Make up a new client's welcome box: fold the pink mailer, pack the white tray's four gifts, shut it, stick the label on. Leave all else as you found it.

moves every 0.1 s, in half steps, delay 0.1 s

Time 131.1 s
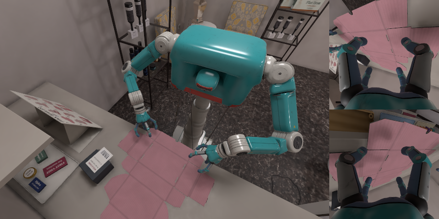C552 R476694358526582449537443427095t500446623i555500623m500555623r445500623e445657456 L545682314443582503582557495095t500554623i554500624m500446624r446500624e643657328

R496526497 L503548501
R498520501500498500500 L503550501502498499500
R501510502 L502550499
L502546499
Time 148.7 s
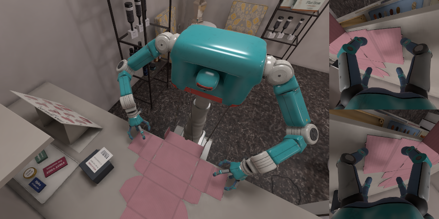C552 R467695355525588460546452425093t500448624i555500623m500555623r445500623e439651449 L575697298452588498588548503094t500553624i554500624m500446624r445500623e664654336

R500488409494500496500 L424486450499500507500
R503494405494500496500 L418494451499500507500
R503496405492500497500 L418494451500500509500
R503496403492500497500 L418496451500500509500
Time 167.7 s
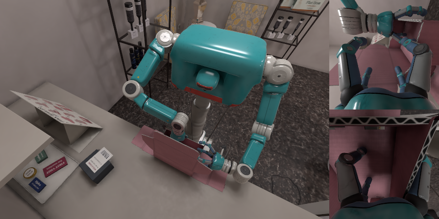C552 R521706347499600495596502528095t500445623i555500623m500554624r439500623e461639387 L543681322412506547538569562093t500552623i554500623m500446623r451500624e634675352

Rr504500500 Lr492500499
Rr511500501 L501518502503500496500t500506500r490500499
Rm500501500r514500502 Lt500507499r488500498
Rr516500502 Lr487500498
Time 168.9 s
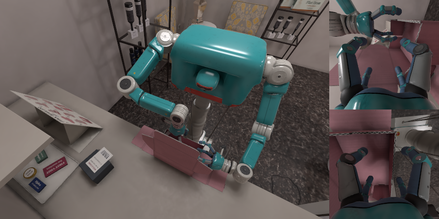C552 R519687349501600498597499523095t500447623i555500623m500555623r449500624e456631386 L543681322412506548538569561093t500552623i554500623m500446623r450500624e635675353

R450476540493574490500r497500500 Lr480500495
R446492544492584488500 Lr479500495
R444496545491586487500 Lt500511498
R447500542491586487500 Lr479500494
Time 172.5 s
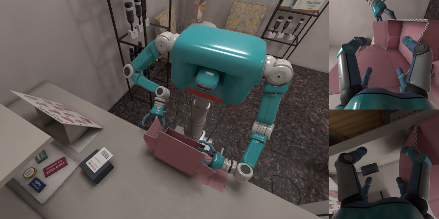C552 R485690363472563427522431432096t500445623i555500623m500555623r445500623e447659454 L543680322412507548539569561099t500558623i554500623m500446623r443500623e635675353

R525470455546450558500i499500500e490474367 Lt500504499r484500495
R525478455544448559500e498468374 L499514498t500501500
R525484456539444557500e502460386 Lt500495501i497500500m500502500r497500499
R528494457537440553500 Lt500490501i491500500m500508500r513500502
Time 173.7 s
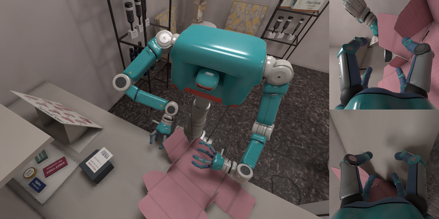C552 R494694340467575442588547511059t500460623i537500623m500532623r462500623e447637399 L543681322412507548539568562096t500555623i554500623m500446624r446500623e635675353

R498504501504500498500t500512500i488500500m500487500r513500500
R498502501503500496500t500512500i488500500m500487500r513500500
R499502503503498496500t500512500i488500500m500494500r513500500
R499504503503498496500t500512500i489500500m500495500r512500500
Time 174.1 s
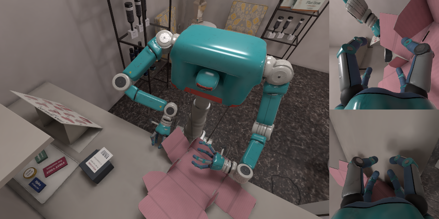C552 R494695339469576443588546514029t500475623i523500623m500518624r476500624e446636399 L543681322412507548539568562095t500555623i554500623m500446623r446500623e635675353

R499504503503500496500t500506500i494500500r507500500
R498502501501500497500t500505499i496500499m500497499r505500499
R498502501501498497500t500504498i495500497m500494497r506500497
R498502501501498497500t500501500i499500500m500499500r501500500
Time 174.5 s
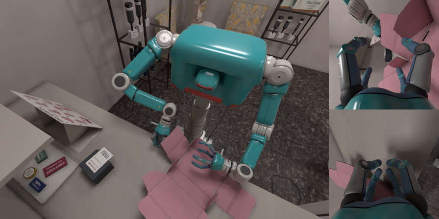C552 R494696340471578444589544516017t500484623i515500623m500514623r485500623e445636400 L543681322412507548539568562095t500555623i554500623m500446623r446500623e635675353

R499502503501500497500t500501500i498500500m500497499r503500499
R501502502501500497500t500504498i493500497m500493496r507500496
R501502502501498497500t500501500i500500501m500502500r499500500
R499500503499498498500i502500501
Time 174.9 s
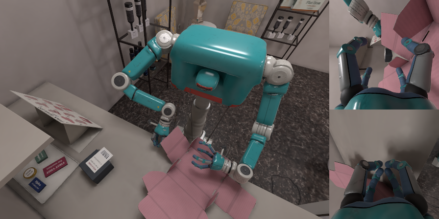C552 R493697340473579445589542517008t500487622i510500621m500509621r491500621e445636401 L543681322412507548539568562095t500555623i554500623m500446623r446500623e635675353

R499500503
R501500502499498498500
R500502500m500501501
R498500501499498498500 L501492502
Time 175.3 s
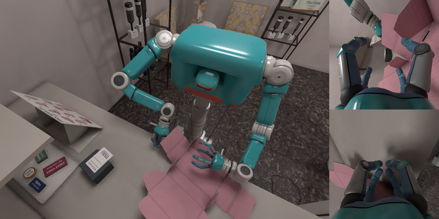C552 R493698340475579444590541518014t500486623i514500623m500514623r487500623e444636402 L543681322412507548539568562095t500555623i554500623m500446623r446500623e635675353

R499500503 L504474503
R501500502499500498500 L510460502
R501500502499500498500 L520456495
R500500500499498498500 L524464490
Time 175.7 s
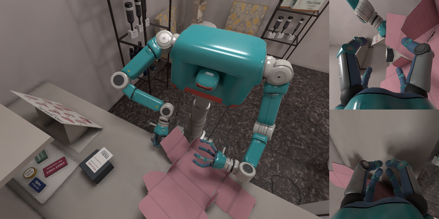C552 R493698340477579443590540518015t500486623i514500623m500514623r486500623e443636403 L545676322412507548539568562095t500555623i554500623m500446623r446500623e636675352

L514480493
hold
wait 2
R501498502t500494500i506500500m500506500r494500500
R499502503
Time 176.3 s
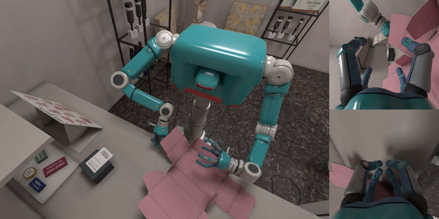C552 R493699340478579443590539519015t500486623i514500623m500514623r486500623e443636403 L547672320412507548539568562095t500555623i554500623m500446623r446500623e639674351

R499508503
R499512503m500502500
R499514503
R499518503
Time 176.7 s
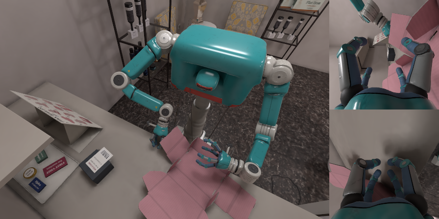C552 R493700340478579443590539519026t500480623i519500623m500520623r481500623e443637404 L547672320412507548539568562095t500555623i554500623m500446623r446500623e638674351

R501518502
R501516502
R500508500
hold
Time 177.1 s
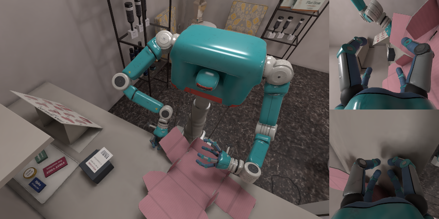C552 R493704340478579443590539519026t500480623i520500623m500520623r481500623e444639404 L547672320412507548539568562095t500555623i554500623m500446623r446500623e638674351

hold
Ri503500501
R499506503i504500502
R499512503m500502501
R499518503
R498522501i507500503 L500498500
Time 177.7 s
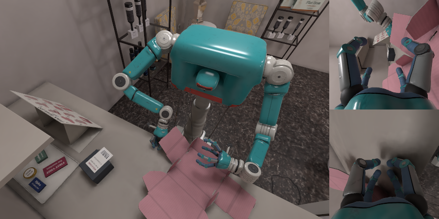C552 R493705340478579442590539519024t500480623i516500621m500518622r481500623e444640404 L547672320412507548539568562095t500555623i554500623m500446623r446500623e638674351

R498522501i509500504m500505502
R496524502i511500505m500507503
Ri513500505m500509504
Ri515500506m500510505
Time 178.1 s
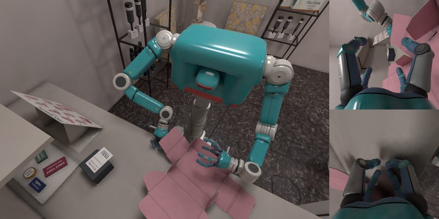C552 R493706340478578442590539519021t500480623i513500620m500515620r481500623e445640404 L547672320412507548539568562095t500555623i554500623m500446623r446500623e638674351

Ri517500506m500511505
Ri518500507m500512506
R495520503t500495501i525500507m500519506r495500501 L497496499499500498500
R492506506t500488500i535500505m500529504r488500500 L495480498493502495500
R487488511500502500500i539500504m500532504r489500500 L492466497487506491500
R479476526493506495500i539500503m500532503 L485472501474514479500
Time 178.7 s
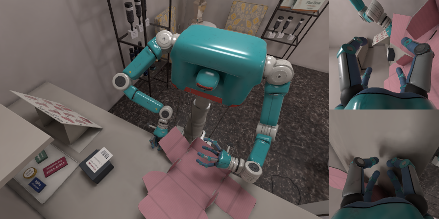C552 R493704340478578442590539519037t500472623i520500622m500523622r474500623e444640405 L547670320413511548541569559095t500555623i554500623m500446623r446500623e639674350

R472470543484512486500t500498500i533500500m500523500 L479486503461522470500
R469464560474516475500m500508499 L475496503455524467500
R474458570466520468500i513500499m500490499 L475500503452524466500
R498446568461522466500i499500500m500484499 L476502505451524464500
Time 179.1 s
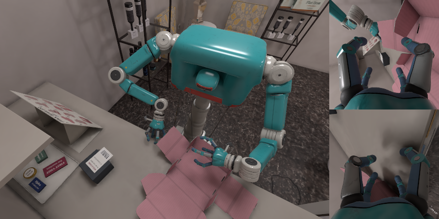C552 R488699348481574436595531508066t500468623i551500624m500548624r469500623e437638416 L543668320424538553560571536095t500555623i554500623m500446623r446500623e637666337

R524438562461522466500i482500500 L476502505454524465500
R537436553462524467500i478500500 L476504505454524465500
R544440545464522467500i482500500m500496500 L476504505454524465500
R556458519467520469500e538560524 L474502506452524466500
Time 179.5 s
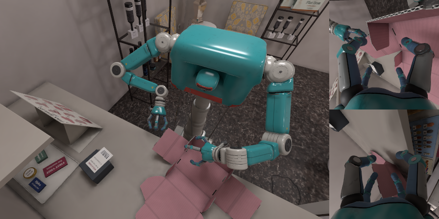C552 R492685362486556418599502484051t500469623i538500624m500533623r469500623e434643436 L538671321452576543583555494095t500555623i554500623m500446623r446500623e629655324

R564478493472516476500e553568494 L474504506452524466500
R561492479478512482500e556566482 L476506505454524465500
R548498479485508487500 L476506505457522467500
R527500487492504493500 L479502508463520474500e441450484
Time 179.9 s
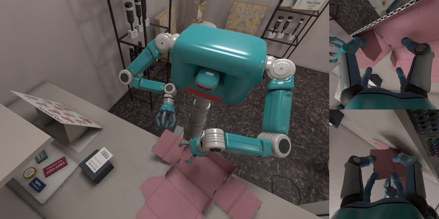C552 R504680360485542411595481475049t500469623i532500624m500531623r469500623e444656438 L533673321481596519590525464095t500555623i554500623m500446623r446500623e615643316

R510498497 L486500507472514480500e457450485
L495500503483508488500e478468491
L498500501
L501498502500500500500
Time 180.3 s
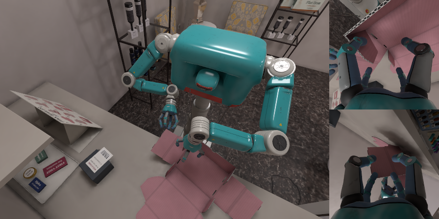C552 R506680359485541410594478475049t500469623i532500624m500531623r469500623e447660436 L531673321494600503588506453095t500555623i554500623m500446623r446500623e605634314

hold
R497498499 L501494502
R480492492505500496500 L501474502e499484494
R462486485509500491500 L497450499e494456483
R438480477514500487500 L480438487498500496500e476434483
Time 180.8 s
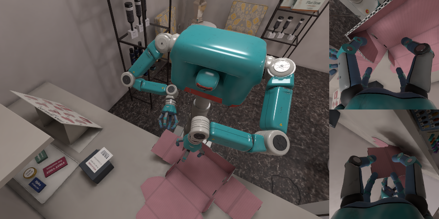C552 R505680358486542410594477474049t500469623i532500624m500531623r469500623e446658436 L531671321494600503588507453095t500555623i554500623m500446623r446500623e605632313

R425476470518500482500 L463440474496500493500e457424490
R426472463524500477500 L453456467496500493500e449436500
R441470457531498472500 L456478466496500493500
R471470454533498468500 L474492479
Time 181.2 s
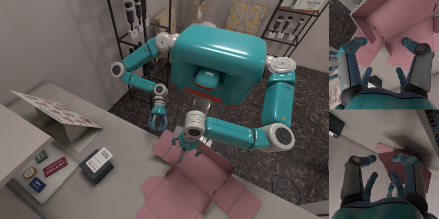C552 R490676352492555417591469471049t500469623i532500624m500531623r469500623e433641435 L524660316498600501588503453095t500555623i554500623m500446623r446500623e597618311

R498474454535498467500
R518488460529500473500
R530500465521500479500
R537514475512498488500
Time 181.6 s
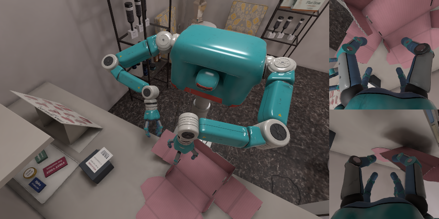C552 R488672342507573432583457464049t500469623i532500624m500531623r469500623e429627426 L521659313500600500588501453095t500555623i554500623m500446623r446500623e593616312

R539520483
R537524489
R529520490t500504500i495500500m500496500r504500500
R518512496t500505500i494500500m500495500
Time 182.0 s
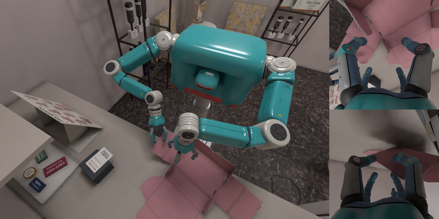C552 R495675338512576436581455462049t500469623i532500624m500531623r469500623e433632418 L521659313500600500588501453095t500555623i554500623m500446623r446500623e593616312

Rt500505500i494500499m500495500r505500500
Rt500505500i494500499m500495500r505500500
R501496502t500505500i494500500m500495500r504500500
Rt500505500m500495500r505500500
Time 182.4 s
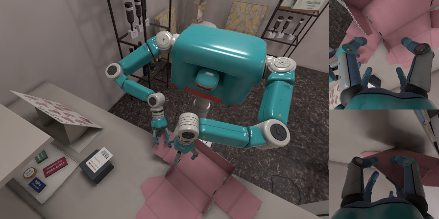C552 R498678337512576436581455462038t500474623i525500623m500526623r474500623e435634416 L521659313500600500588501453095t500555623i554500623m500446623r446500623e593616312

Rt500505500i495500500m500495500r505500500
Rt500505500i495500500m500495500r505500500
Rt500505500i495500500m500495500r505500500
Rt500505500i495500500m500495500r505500500
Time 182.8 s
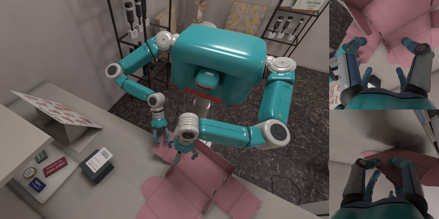C552 R498678337512576436581455462026t500481623i519500623m500520623r479500623e435634416 L521659313500600500588501453095t500555623i554500623m500446623r446500623e593616312

Rt500505500i494500500m500495500r505500500
Rt500505500i494500500m500494500r505500500
Rt500505500i494500500m500494500r505500500
Rt500505500i494500500m500494500r505500500
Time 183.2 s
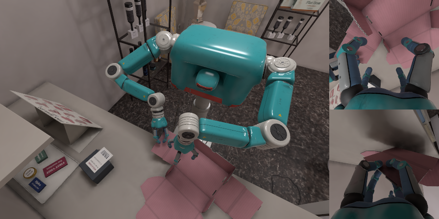C552 R498678337512576436581455462014t500487623i513500624m500515624r485500623e435634416 L521659313500600500588501453095t500555623i554500623m500446623r446500623e593616312

Rt500505500i494500500m500494500r505500500
Rt500505500i494500499m500494499r505500500
Rt500501500i497500499m500497499r502500500
Rt500507495i489500493m500489493r510500494
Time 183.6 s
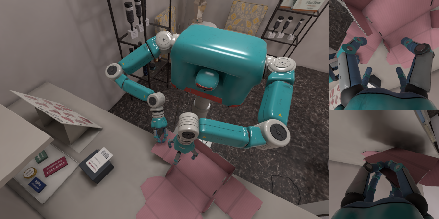C552 R498678337512576436581455462005t500491624i509500625m500510625r489500624e435634416 L521659313500600500588501453095t500555623i554500623m500446623r446500623e593616312

Rt500512491i481500487m500481487r518500488
Rt500516489i476500483m500476483r522500484
Rm500478485r520500486
Rr519500487
Rt500514491
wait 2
R487496506500498500500
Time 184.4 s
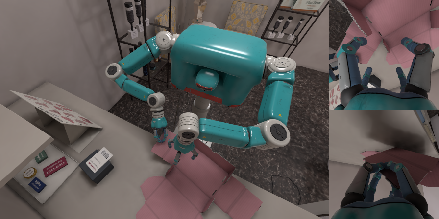C552 R498678337512576436581455462002t500493622i507500623m500508623r492500622e435634416 L521659313500600500588501453095t500555623i554500623m500446623r446500623e593616312

R471496510500494500500
R453496514500490500500
R442496517500488500500
R437496517500488500500
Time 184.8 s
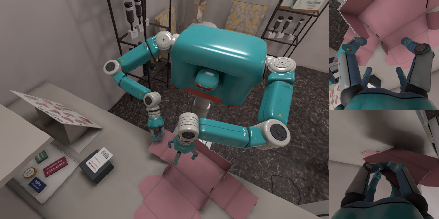C552 R493678338515576436582455466002t500493622i507500623m500508623r492500622e431630421 L521659313500600500588501453095t500555623i554500623m500446623r446500623e593616312

R435498518500486500500
R434498519500486500500
R434498519500486500500
R437496517500486500500
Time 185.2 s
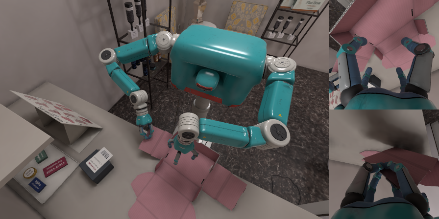C552 R479678342521576438585455474002t500493622i507500623m500508623r492500622e425619432 L521659313500600500588501453095t500555623i554500623m500446623r446500623e593616312

R439496516500488500500
R449496514500490500500e493452517
R463496511500492500500e496468511
R481496507e498482505
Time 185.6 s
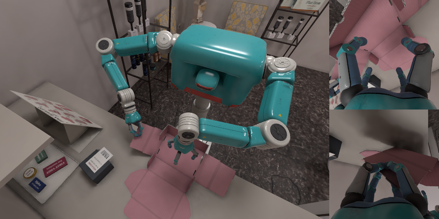C552 R466678345526576440587455482002t500493622i507500623m500508623r492500622e423609438 L521659313500600500588501453095t500555623i554500623m500446623r446500623e593616312

R493496504e499492503
R501496502
hold
R503498501t500517489i474499480m501475482r523499484
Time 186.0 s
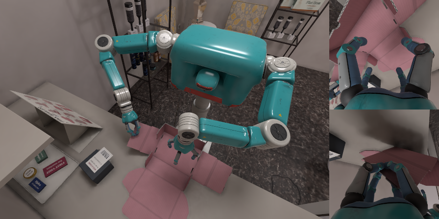C552 R463677346527576441588455483002t500493622i507500623m500508623r492500622e423606439 L521659313499600500588501453095t500555623i554500623m500446623r446500623e593616312

R502498499500496500500t500524481i465500468m501466470r531500473
R500498496500494500500t500525480i465500466m501465468r533500471
R500498496500494500500i464500466m501465468
R500498496500494500500t500519486i471500476m501471477r526500479
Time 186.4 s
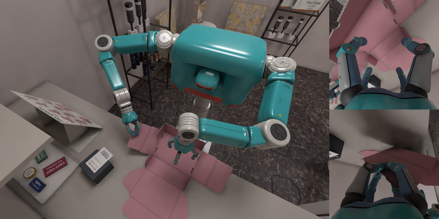C552 R464677345529576441588455485001t500494622i507500623m500508623r492500622e423606438 L521659313500600500588501453095t500555623i554500623m500446623r446500623e593616312

Rt500507496i489500493m500489494r510500494
Rt500499500i501500500m500501500r499500500
Rt500498500i502500500m500502500r498500500
Rt500497500i503500500m500503500r497500500
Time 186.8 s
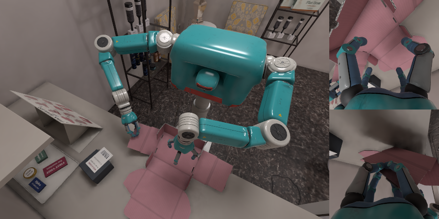C552 R463678345530576442588455487003t500492622i508500623m500509623r491500622e423606437 L521659313500600500588501453095t500555623i554500623m500446623r446500623e593616312

Rt500496500i504500500m500504500r496500500
Rt500487500i515500499m500513499r487500500
Rt500478500i523500499m500522499r478500500
Rt500474501i526500500m500526500r474500501
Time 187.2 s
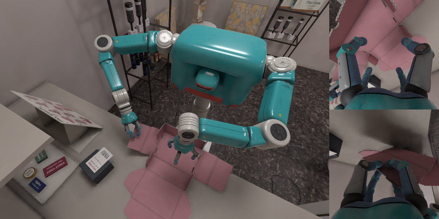C552 R463678345530576442588455487021t500482623i517500623m500517623r483500622e423606437 L521659313500600500588501453095t500555623i554500623m500446623r446500623e593616312

Rt500474501i527500501m500527501r472500501
Rt500476500i526500500m500525500r474500500
Ri518500500r483500500
hold
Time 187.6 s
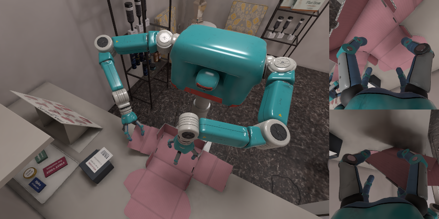C552 R463678345530576442588455488084t500450624i548500624m500548623r451500624e423606437 L521659313500600500588501453095t500555623i554500623m500446623r446500623e593616312

Rm500504500
hold
hold
L501502502
L501520502
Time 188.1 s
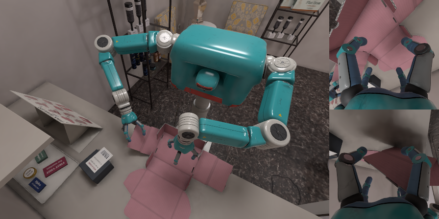C552 R463678345530576442588455487095t500445623i554500623m500554623r446500624e423606437 L521659313500600500588501453095t500555623i554500623m500446623r446500623e593616312

R499494503 L499544503
R495482513 L496568502
R491468522 L496584502
R491458531504496505500 L497590504
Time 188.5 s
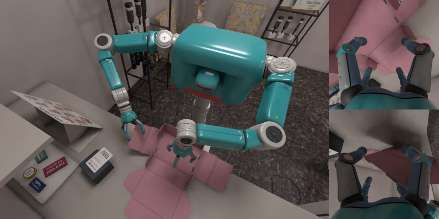C552 R463675346530576442588455487095t500445623i554500623m500554623r446500624e423605438 L520671313500600501588501453095t500555623i554500623m500446623r446500623e593620314

R493452535509490509500 L499590503
R503456530516482519500 L499578503
R515464526522474527500 L499566503
R527470523527470532500 L499558503500498500500
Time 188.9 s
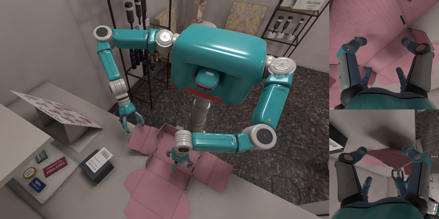C552 R462667353527583452594466493095t500445623i554500623m500554623r446500624e423597443 L520690314500600500588500453095t500555623i554500623m500446623r446500623e593630317

R537474520527470532500 L500554500
R559486520525474528500 L500548500
R581500520520478523500 L503542501
R596508520516482519500 L501536502
